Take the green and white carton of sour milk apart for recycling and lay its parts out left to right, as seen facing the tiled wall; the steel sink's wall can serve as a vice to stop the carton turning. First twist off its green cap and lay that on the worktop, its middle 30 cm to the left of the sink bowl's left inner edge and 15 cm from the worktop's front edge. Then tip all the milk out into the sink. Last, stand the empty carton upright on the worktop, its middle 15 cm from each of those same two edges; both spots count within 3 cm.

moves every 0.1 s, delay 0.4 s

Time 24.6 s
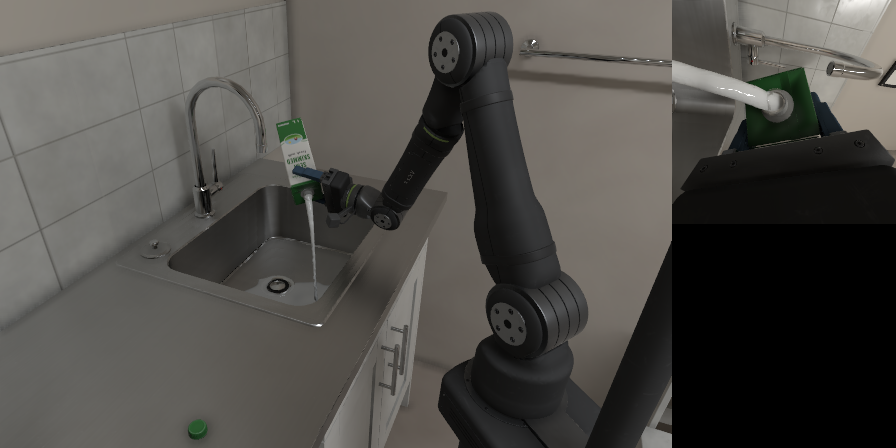C530 R478622508411491544488410458067

R502498506512502498500
R503497507515503497500
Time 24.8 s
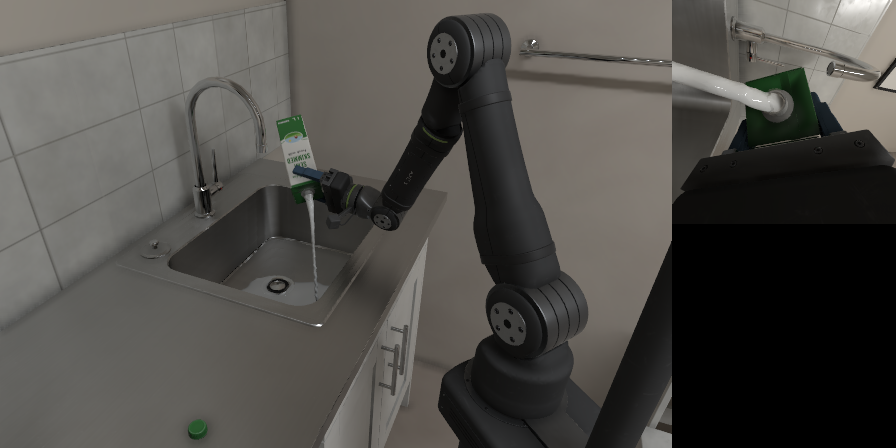C530 R478622509411489544487413453067

R504496507517503496500
R505496508520504494500
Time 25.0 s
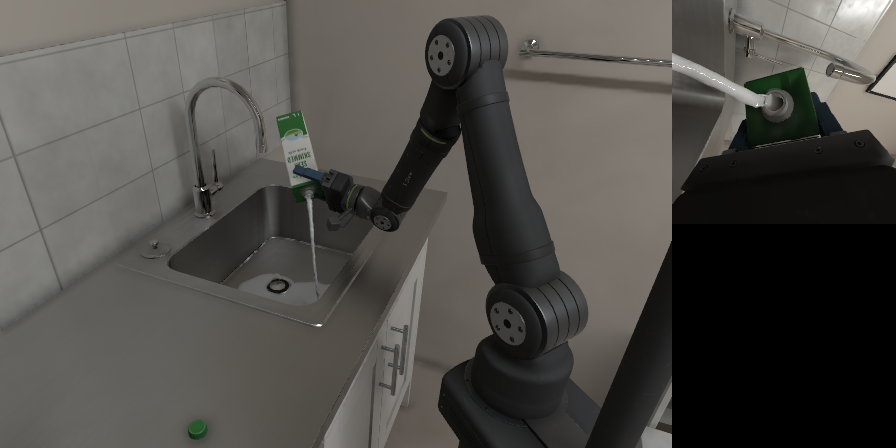C530 R478621511411486544486418444067

R505494508522505493500
R506491508523506493500
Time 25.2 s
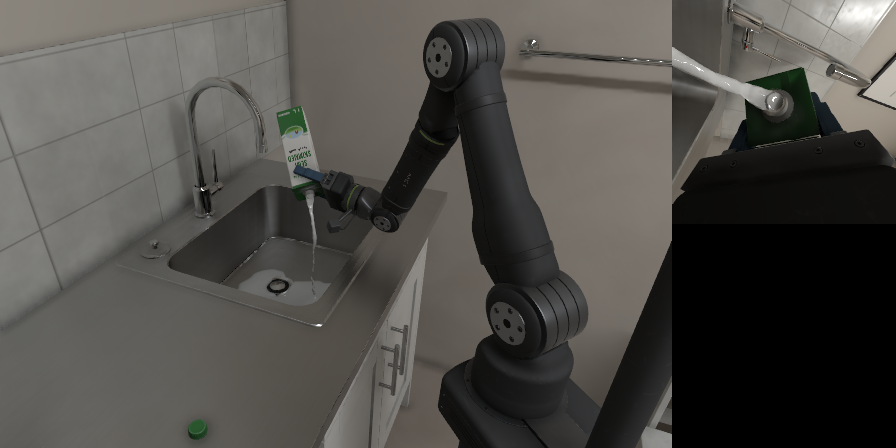C530 R479620512412482544483425436067

R506489507523506494500
R506489505521506496500
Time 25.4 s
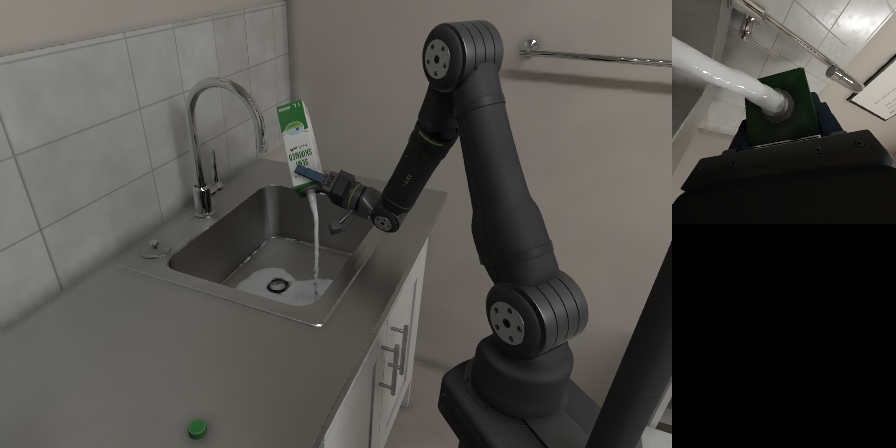C530 R479620513412480543480433428067

R504489503518505498500
R504485502517505500500
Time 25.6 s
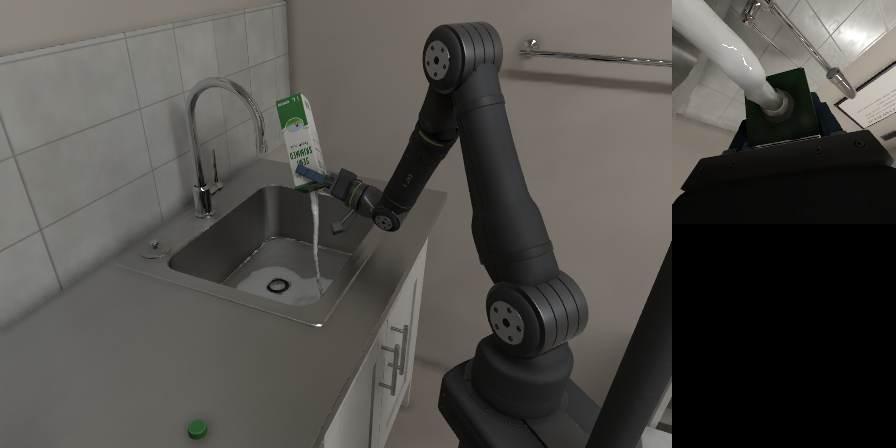C530 R480618515413477543474448419067

R505482502517505502500
R504483501514505503500
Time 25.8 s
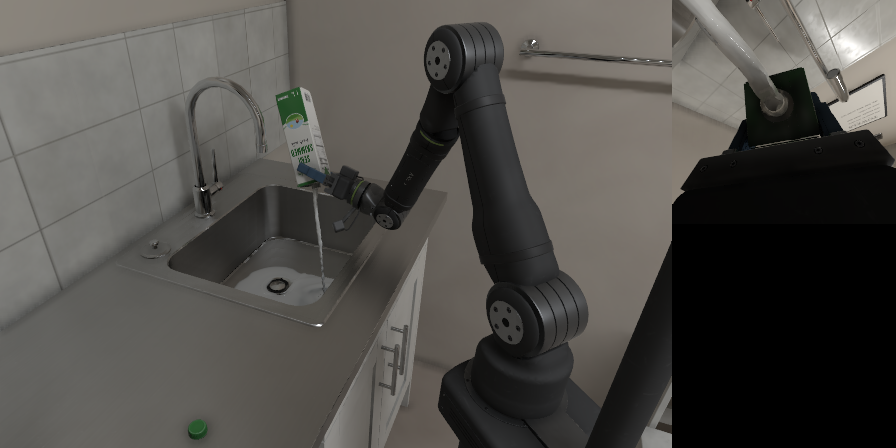C530 R482616517414473543468464412067

R502488500510503503500
R501494500505502502500
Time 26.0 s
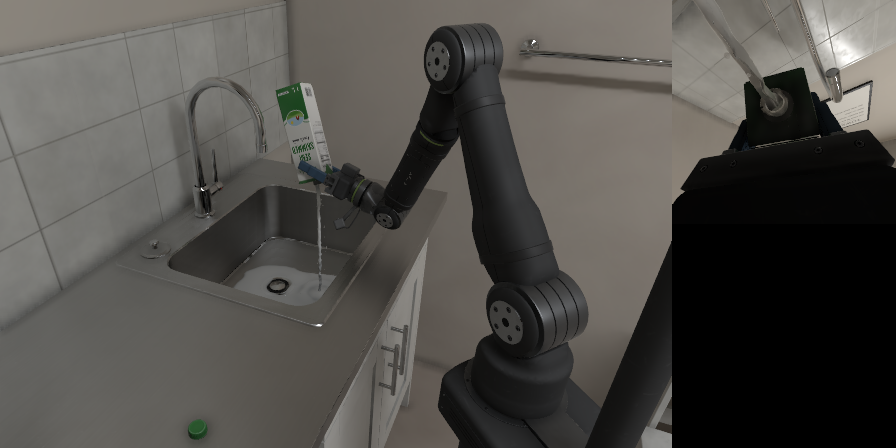C530 R483612517416466542464479409067

R501498500
R500499499500500500500
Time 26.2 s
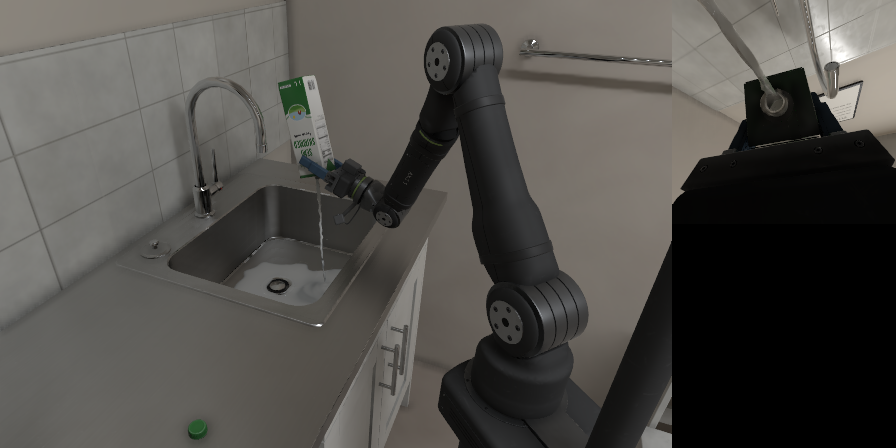C530 R484608518418460541460488409067

R500500500
hold
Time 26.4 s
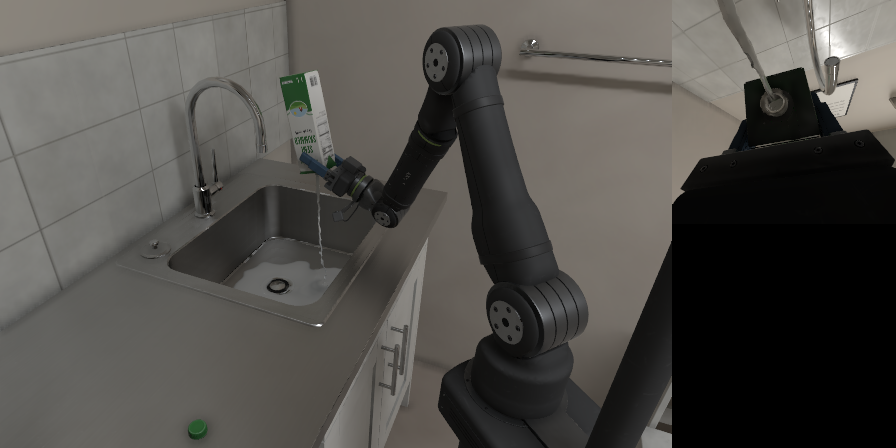C530 R484607518419457540460492409067

hold
hold
